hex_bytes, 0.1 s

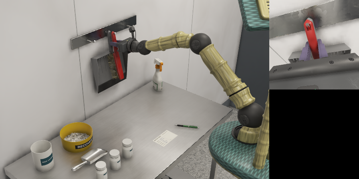R -119 745 1769, -75 15 65, 66 -1 75, 22. Camera 1181, 0 51 86, 100 1 0

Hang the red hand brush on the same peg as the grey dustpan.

8008008008008008009EF
